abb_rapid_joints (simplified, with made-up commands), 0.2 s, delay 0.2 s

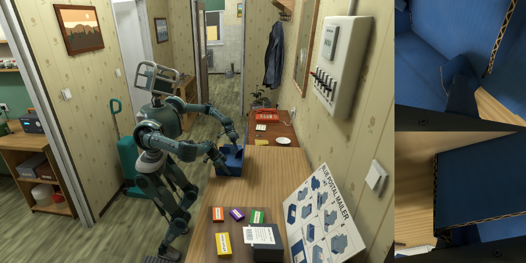R joints 97 34 -120 121 42 -68 103, 474 -117 29, 60 0 -80, -1 100 0, 8. L joints 65 48 -75 108 69 -49 67, 509 92 54, 39 -54 -75, -2 81 -59, 0. Torso joints 376. Base. Camera 587 -1223 856, -23 87 -44, 97 22 -7
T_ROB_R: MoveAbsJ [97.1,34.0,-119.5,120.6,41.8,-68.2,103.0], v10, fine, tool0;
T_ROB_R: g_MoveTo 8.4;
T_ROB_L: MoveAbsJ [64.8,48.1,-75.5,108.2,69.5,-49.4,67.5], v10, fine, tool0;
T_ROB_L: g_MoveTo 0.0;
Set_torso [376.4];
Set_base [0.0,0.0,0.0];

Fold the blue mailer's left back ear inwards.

T_ROB_R: MoveAbsJ [96.7,33.8,-119.8,120.3,41.5,-67.9,103.0], v20, fine, tool0;
T_ROB_R: g_MoveTo 0.0;
T_ROB_L: MoveAbsJ [66.7,44.0,-76.9,103.7,70.0,-49.2,67.3], v100, fine, tool0;
T_ROB_L: g_MoveTo 0.4;
